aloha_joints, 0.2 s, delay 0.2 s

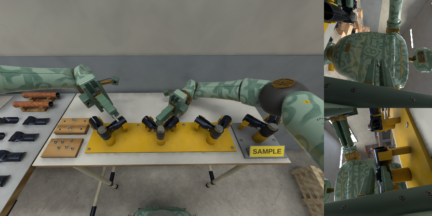R joints 90 15 -117 62 -31 110 -70, 423 8 87, -74 67 -1, 6 5 -100, 16. L joints 107 44 -122 91 -32 112 -68, 384 137 182, -72 -70 0, -6 6 100, 9. Torso joints 269. Base. Head 0 50. Camera 172 0 450, 64 0 -77, 0 -100 0
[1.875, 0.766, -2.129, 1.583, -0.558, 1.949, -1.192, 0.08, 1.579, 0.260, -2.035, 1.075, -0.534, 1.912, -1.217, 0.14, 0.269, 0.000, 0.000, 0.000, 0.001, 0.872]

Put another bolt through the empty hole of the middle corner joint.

[1.873, 0.762, -2.128, 1.580, -0.557, 1.948, -1.192, 0.00, 1.662, 0.308, -2.031, 1.168, -0.523, 1.833, -1.139, 0.14, 0.269, 0.000, 0.000, 0.000, 0.002, 0.872]
